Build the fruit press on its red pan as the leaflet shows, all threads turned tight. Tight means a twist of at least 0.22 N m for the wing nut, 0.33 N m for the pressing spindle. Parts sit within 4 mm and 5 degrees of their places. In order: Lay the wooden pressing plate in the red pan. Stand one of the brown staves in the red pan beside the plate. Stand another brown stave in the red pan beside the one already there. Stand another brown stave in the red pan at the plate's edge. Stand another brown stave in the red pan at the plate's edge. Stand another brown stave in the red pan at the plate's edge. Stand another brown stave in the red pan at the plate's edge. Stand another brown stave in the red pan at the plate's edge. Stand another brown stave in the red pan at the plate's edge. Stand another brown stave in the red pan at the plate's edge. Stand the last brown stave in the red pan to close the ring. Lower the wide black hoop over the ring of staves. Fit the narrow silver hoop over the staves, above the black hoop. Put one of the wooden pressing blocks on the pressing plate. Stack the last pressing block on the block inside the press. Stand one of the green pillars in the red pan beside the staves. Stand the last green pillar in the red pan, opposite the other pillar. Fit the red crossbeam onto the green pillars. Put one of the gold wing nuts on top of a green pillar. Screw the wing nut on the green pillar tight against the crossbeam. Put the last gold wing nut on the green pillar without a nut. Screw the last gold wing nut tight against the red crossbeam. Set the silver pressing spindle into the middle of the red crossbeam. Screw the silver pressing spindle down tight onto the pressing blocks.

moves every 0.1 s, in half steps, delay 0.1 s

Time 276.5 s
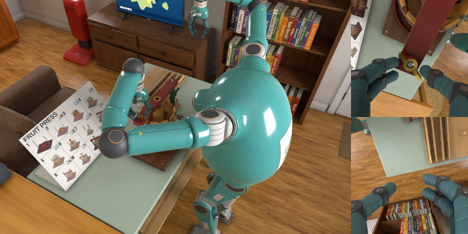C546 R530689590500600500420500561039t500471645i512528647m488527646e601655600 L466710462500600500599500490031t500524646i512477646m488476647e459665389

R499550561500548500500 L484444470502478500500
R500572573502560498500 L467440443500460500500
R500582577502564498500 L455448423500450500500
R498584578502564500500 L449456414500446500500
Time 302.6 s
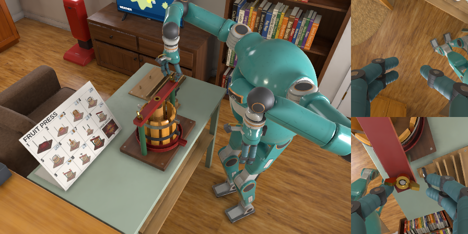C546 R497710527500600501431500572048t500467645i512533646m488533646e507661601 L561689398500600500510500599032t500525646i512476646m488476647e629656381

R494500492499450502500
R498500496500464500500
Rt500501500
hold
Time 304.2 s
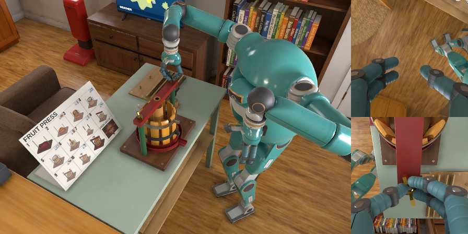C546 R498710524500600501408500540001t500490641i512505640m488512643e505663598 L561689398500600500510500599032t500525646i512476646m488476647e629656381

R497500500500564500500t500484506i500514506m500511505e503488503
R499502502501580498500t500495502i500506502m500504501
R499500504501582498500t500502499i500501500m500499499
R499498504500582500500
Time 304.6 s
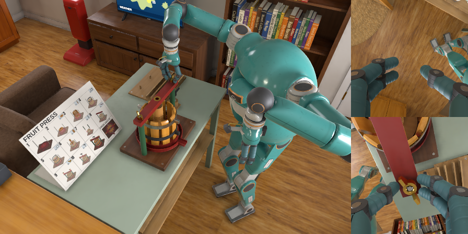C546 R498710524500600501431500572027t500476647i512520647m488522648e506661598 L561689398500600500510500599032t500525646i512476646m488476647e628656381

R499500504500582500500
R499502504500584500500m500498499
R499500504500582500500t500502499e508488506
R502500504500582500500t500503499m500496499
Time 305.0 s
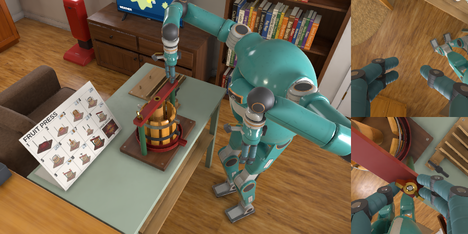C546 R497710525500600500478500598025t500478646i512519647m488522647e506660599 L561689398500600500510500599032t500525646i512476646m488476647e629656381

R502500504500578500500i500499500m500498500
R502502501501550498500t500505499i500497499m500496499
Rt500508497i500494498m500494498
Rt500508497m500493498
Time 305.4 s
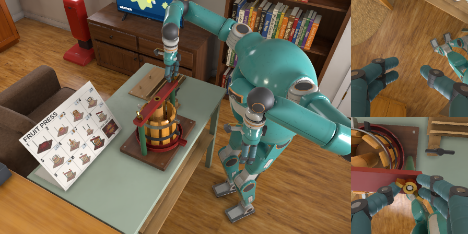C546 R497710526500600500536500593023t500479645i512518646m488521647e507658600 L561689398500600500510500599032t500525646i512476646m488476647e629656381

R502500501i500496499
R502500501499502502500t500505499i500499500
R502500501499516502500
R502500501500530500500t500503500m500495499
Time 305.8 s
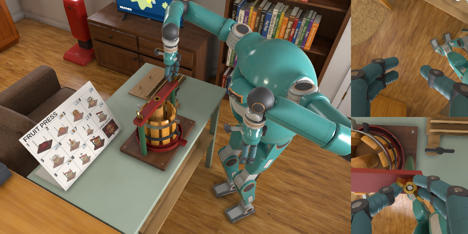C546 R497710526500600500537499593018t500481644i512513645m488520646e508658600 L561689398500600500510500599032t500525646i512476646m488476647e629656381

R502500501500538500500t500502500i500502501m500496499
R502500501500538500500m500497499
R502500501500538500500t500501499i500503501m500498499
R502502501500538500500
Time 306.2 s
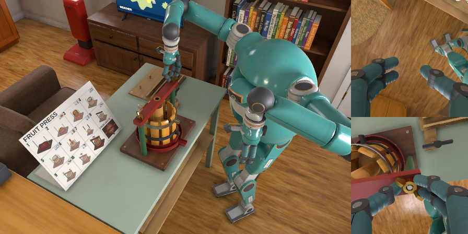C546 R498710526500600500559500581020t500480646i512514646m488521647e508658601 L561689398500600500510500599032t500525646i512476646m488476647e629656381

R502502501498538499500t500501500e505490504
R502500501498536499500t500502499
R503500500501528498500t500506499i500498500m500494499
R503500500501518498500t500507498i500497499
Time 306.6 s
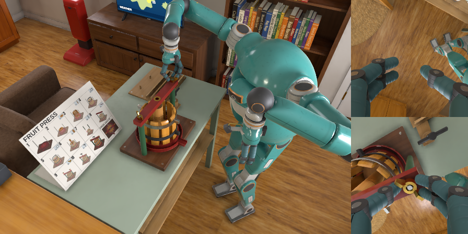C546 R498710526500600499579500562022t500479645i512516646m488521646e509656601 L561689398500600500510500599032t500525646i512476646m488476647e629656381

R500500500500498500500i500497499m500493498
Rt500507498
Rm500492498
hold
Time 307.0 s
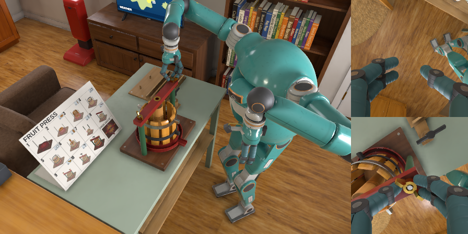C546 R498710526500600500580500560020t500480645i512514645m488521647e509656601 L561689398500600500510500599032t500525646i512476646m488476647e629656381

hold
R501500498500480500500t500505499m500494499
R501500498500462500500t500502499m500498499
R500500500500474500500t500499500i500501500m500502500
R500500500500492500500t500496500i500502500m500504500
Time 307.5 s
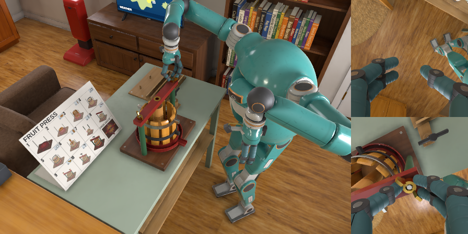C546 R498710526500600500571500571017t500482645i512513645m488519646e508657601 L561689398500600500510500599032t500525646i512476646m488476647e629656381

Rt500495500i500504500m500505500
Rt500495500i500508500m500504500
Ri500508501m500502500
E498500
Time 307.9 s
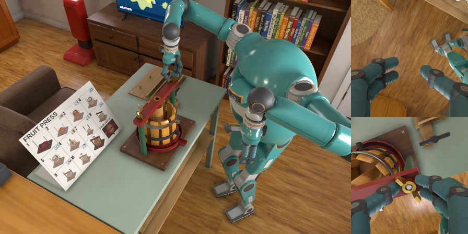C546 R498710526500600500568500573026t500477645i512517645m488523646e508657601 L561689398500600500510500599032t500525646i512476646m488476647e629656381

E482499
E453497
Ri500501500 E419495
E392493
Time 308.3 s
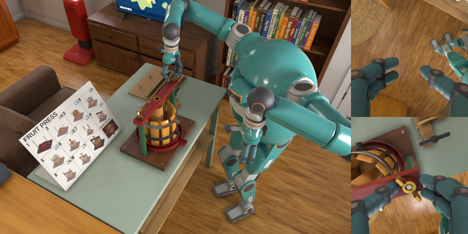C546 R498710526500600500568500573031t500475645i512523646m488524646e508657601 L561689398500600500510500599032t500525646i512476646m488476647e629656381

E378492
E382493
E403494
E437496
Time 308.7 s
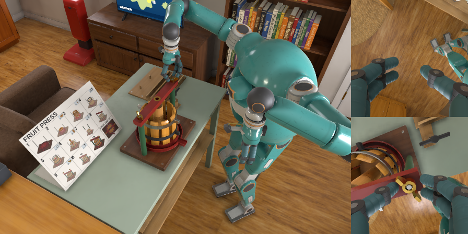C546 R498710526500600500568500573031t500475645i512523646m488524646e508657601 L561689398500600500510500599032t500525646i512476646m488476647e629656381

hold
hold
hold
hold
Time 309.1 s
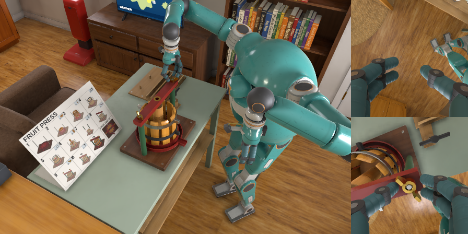C546 R498710526500600500568500573031t500475645i512523646m488524646e508657601 L561689398500600500510500599032t500525646i512476646m488476647e629656381

hold
hold
R500474500t500497500i500504500m500503500
R496456504500508500500t500493500i500508500m500507500
R477482532500534500500
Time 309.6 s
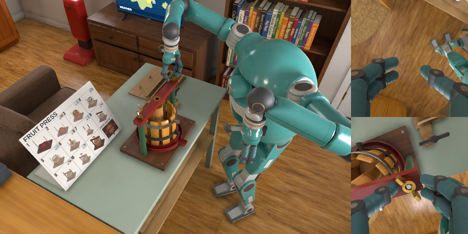C546 R498708526500600500568500573032t500475645i512524646m488525646e508656601 L561689398500600500510500599032t500525646i512476646m488476647e629656381

R461528564500560498500
R481562582500574498500
R515578585500576498500
R537590575500576498500
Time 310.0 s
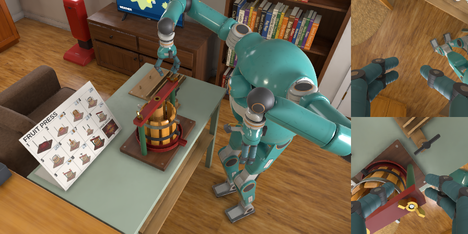C546 R493709535501600499587500549045t500468645i512531646m488531646e514658610 L561689398500600500510500599032t500525646i512476646m488476647e629656381

R541598561502576498500
R532608541502576496500e525514532
R518610525500574496500
R507596513502562498500
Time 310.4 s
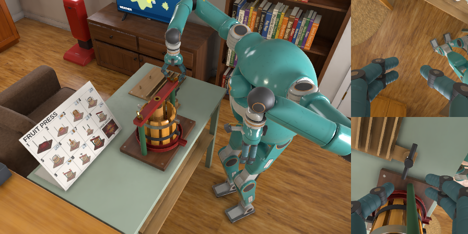C546 R501733551502600499599498486045t500468645i512531646m488531646e522661623 L561689398500600500510500599032t500525646i512476646m488476647e629656381

R502572504502544498500
R500538500500524500500
hold
hold
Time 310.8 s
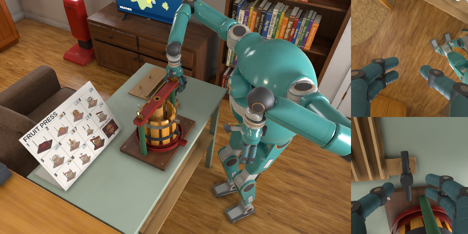C546 R502749553503600498588496453045t500468645i512531646m488531646e521666622 L561689398500600500510500599032t500525646i512476646m488476647e629656381

hold
hold
hold
R494514501500498500500t500504500i500496500m500495500
R488528501500496500500
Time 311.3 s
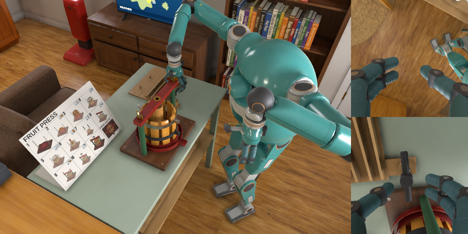C546 R502749553503600498588497453045t500468645i512531646m488531646e521666622 L561689398500600500510500599032t500525646i512476646m488476647e629656381

R492536501500496500500t500504500i500496500m500495500
R496534500t500504500i500496500m500495500
R500522500t500504500i500496500m500495500
Rt500504500i500496500m500495500
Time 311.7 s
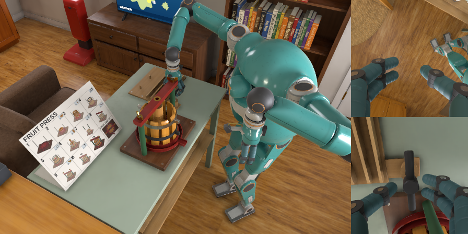C546 R500756553503600498589497455034t500474645i512526646m488524646e519669621 L561689398500600500510500599032t500525646i512476646m488476647e629656381

Rt500504500i500496500m500495500
Rt500504500i500496500m500496500
Rt500504500i500496500m500496500
Rt500504500i500496500m500495500
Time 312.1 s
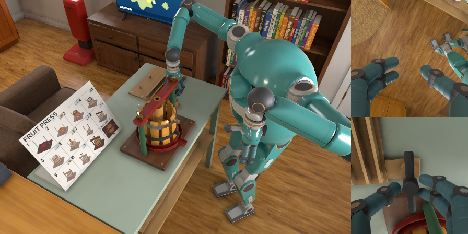C546 R500757553503600498589497455025t500478645i512522646m488520646e519670621 L561689398500600500510500599032t500525646i512476646m488476647e629656381

Rt500504500i500496500
Rt500504500i500496500m500495500
Rt500501500i500496500m500498500
Ri500501500m500499500
Rt500510496i500494498m500492497
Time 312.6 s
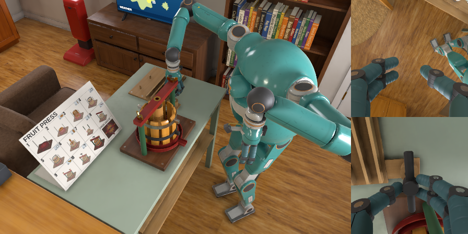C546 R500757553503600498589497455017t500482645i512517646m488515647e519670621 L561689398500600500510500599032t500525646i512476646m488476647e629656381

Rt500521490i500486494m500484493
Rt500527486i500479491m500478490
R500500500
Rt500520490i500483493m500482492
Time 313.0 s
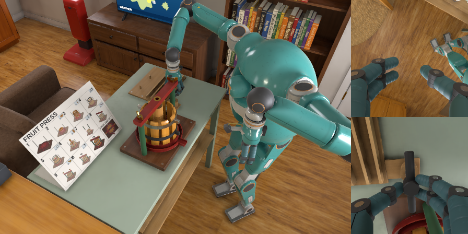C546 R500757553503600498589497455013t500485644i512516646m488514646e519670621 L561689398500600500510500599032t500525646i512476646m488476647e629656381

R500496500t500517493i500486495m500485494
R500478500
R500456500
R500440498
R496430496500496500500t500520490i500484493m500483492
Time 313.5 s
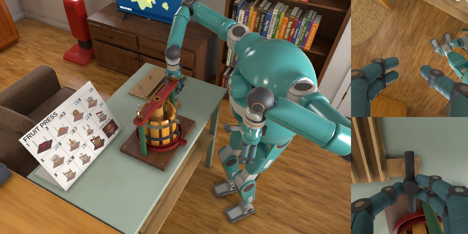C546 R500752553503600498589497455013t500484645i512516646m488514646e520668622 L561689398500600500510500599032t500525646i512476646m488476647e629656381

R483432485500472500500t500523488i500482492m500481491
R467442473500444500500t500525486i500480491m500479490
R461450465500430502500t500525487e473490466
R459452463500426502500e473486464
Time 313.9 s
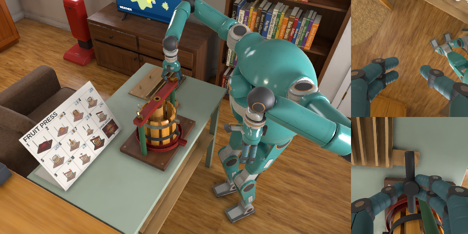C546 R497738550503600499597497475013t500485644i512516646m488514646e519664620 L561689398500600500510500599032t500525646i512476646m488476647e629656381

R459452463500426502500
R459452463500426502500
R459452463500426502500
R458452461500424500500
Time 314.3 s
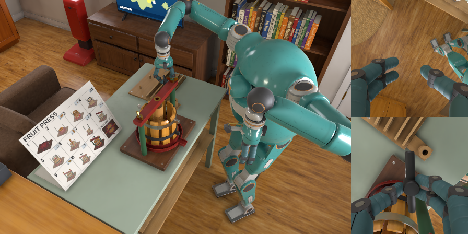C546 R487728542502600500596498529013t500485644i512516646m488514646e513662612 L561689398500600500510500599032t500525646i512476646m488476647e629656381

R460452461500424500500
R464450461500424502500
R472450458500426502500
R478450454500426500500e482486451
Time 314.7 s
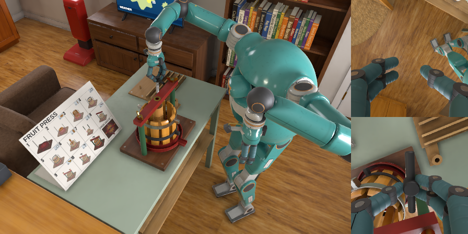C546 R479718534501600502565498576013t500485644i512516646m488514646e507662602 L561689398500600500510500599032t500525646i512476646m488476647e629656381

R484450451500426500500e483482447
R491448449500428500500
R503442440500442500500
R512434431500462500500
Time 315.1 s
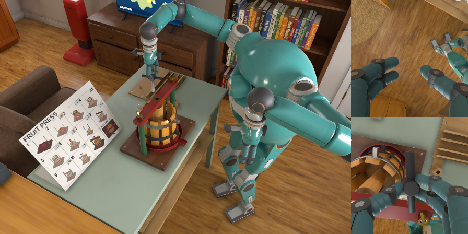C546 R475707523501600503515497599012t500485644i512516646m488514646e504659591 L561689398500600500510500599032t500525646i512476646m488476647e629656381

R519428420500480502500
R525426414e505448415
R528432409500500500500e512444411
R528444411e519450414
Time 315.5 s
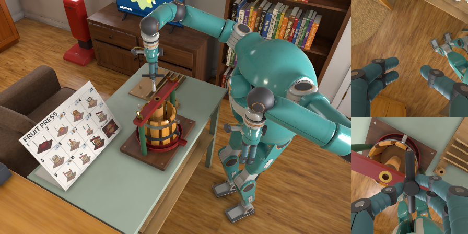C546 R479692506500600503496497600012t500485644i512516646m488514646e502651574 L561689398500600500510500599032t500525646i512476646m488476647e629656381

R517488442e513472447
R506528479e501498488
R500534500e492514505
R498514502e496506504
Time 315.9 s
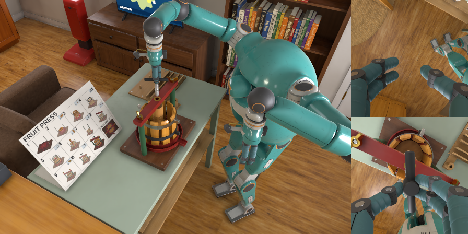C546 R483688493500600504496496600012t500485644i512516646m488514646e505645562 L561689398500600500510500599032t500525646i512476646m488476647e629656381

hold
hold
R498502500506500499500
R496504502510502501500
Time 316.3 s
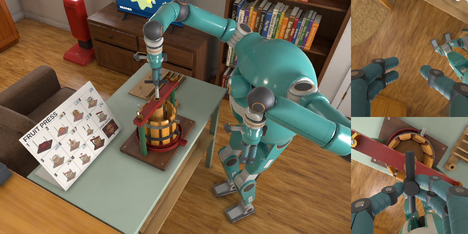C546 R483690493500600503496497600012t500485644i512516646m488514646e504646563 L561689398500600500510500599032t500525646i512476646m488476647e629656381

R498504500
hold
hold
hold
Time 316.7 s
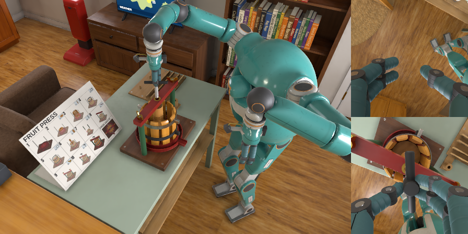C546 R483691494499600508497492600012t500485644i512516646m488514646e504646560 L561689398500600500510500599032t500525646i512476646m488476647e629656381

hold
R500500502
R500504502
R500508500
R500508500
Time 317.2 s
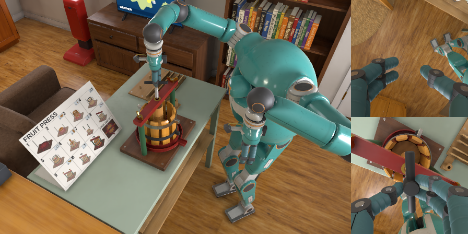C546 R483692494499600508497492600012t500485644i512516646m488514646e504646561 L561689398500600500510500599032t500525646i512476646m488476647e629656381

R500508500
R500498500
hold
hold
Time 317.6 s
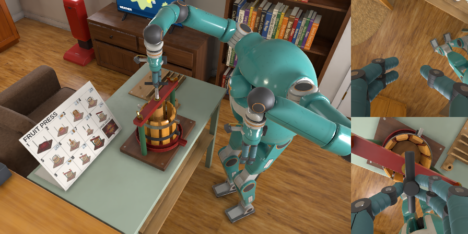C546 R483692494499600508497492600012t500485644i512516646m488514646e504646561 L561689398500600500510500599032t500525646i512476646m488476647e629656381

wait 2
Rt500524488i500479491
R498498502
R498500502
hold
R498500502502516500500
R498500502502538500500
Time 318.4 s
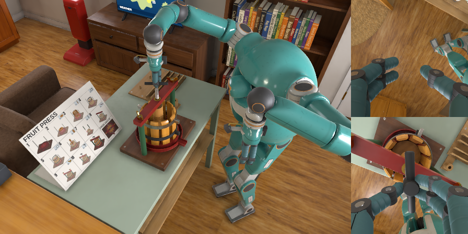C546 R483692494499600507497493600012t500485644i512516646m488514646e504646561 L561689398500600500510500599032t500525646i512476646m488476647e629656381

R498500502502564500500
R496500502500586498500
R496500502500598498500
R496500502502602500500
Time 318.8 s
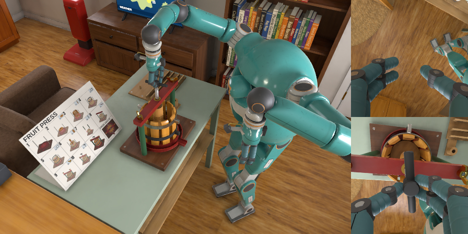C546 R482692494503600507540492592012t500485644i512516646m488514646e504646560 L561689398500600500510500599032t500525646i512476646m488476647e629656381

R498500502502600500500
R498500502502598498500e507486509
R498500504500598498500
R500500504500600500500
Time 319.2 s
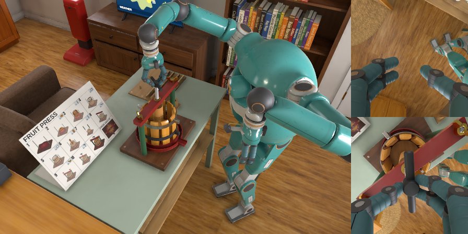C546 R482693494507600503591492540012t500485644i512516646m488514646e505644562 L561689398500600500510500599032t500525646i512476646m488476647e629656381

R500500504502598498500
R500500502502598498500
R502500502502600498500
R502500502500598498500
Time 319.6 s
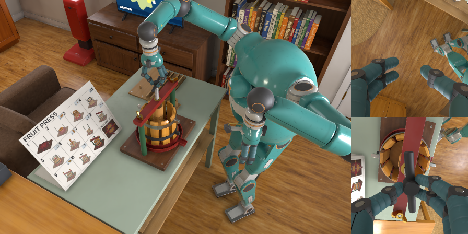C546 R482693494507600498594492468012t500485644i512516646m488514646e507641565 L561689398500600500510500599032t500525646i512476646m488476647e629656381

R502500502500582498500
R502500500500560500500e511482507
R502500500500534500500
R502500500500514500500
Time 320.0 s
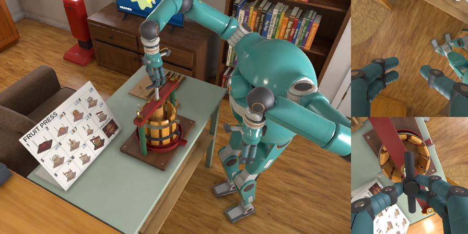C546 R482693495504600494559492420012t500485644i512516646m488514646e509637568 L561689398500600500510500599032t500525646i512476646m488476647e629656381

hold
hold
R502498498t500520491i500482492m500482492
R504498496t500509497i500492497m500492497
R506498495500500500500t500499500i500501500m500501500
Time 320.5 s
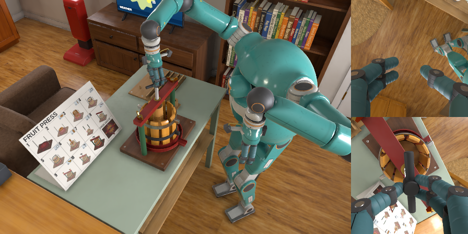C546 R482693495504600494554493416013t500485644i512516646m488514646e509637568 L561689398500600500510500599032t500525646i512476646m488476647e629656381

R506498497502500500500t500499500i500502500m500502500
Rt500498499i500503500m500504500
R506502499t500498499i500504500m500504500
R506502501502500502500t500490500i500511500m500512500
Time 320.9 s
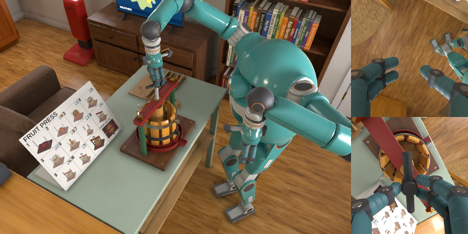C546 R482693494504600495554494416020t500480645i512518646m488516646e509636567 L561689398500600500510500599032t500525646i512476646m488476647e629656381

R504502502t500480500i500518500m500519500
R504502502t500473500i500524500m500525500
R504502502t500481500m500520500
R506502499502500502500t500491500i500511500
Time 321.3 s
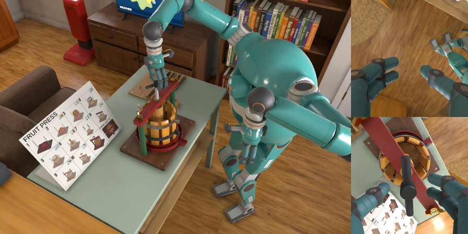C546 R484693495503600496554495416063t500457645i512539646m488538647e509636567 L561689398500600500510500599032t500525646i512476646m488476647e629656381

R508500497
R510500495
R512500495
R512500495502500502500
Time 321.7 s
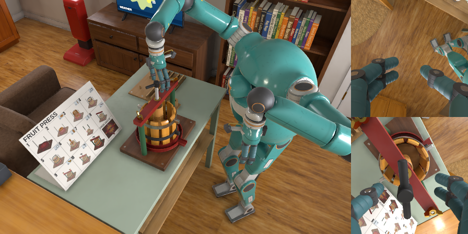C546 R485693494502600497554496416075t500453645i512545646m488546647e510635567 L561689398500600500510500599032t500525646i512476646m488476647e629656381

R512500495
R512500495
R514500495502500500500
R513500493
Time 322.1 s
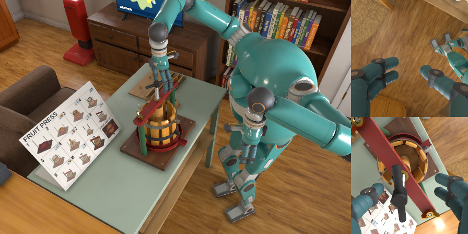C546 R488693493501600498554498416075t500453645i512545646m488546647e510635566 L561689398500600500510500599032t500525646i512476646m488476647e629656381

R513502493502500502500
R515502493
R515500491
R519500490500492500500
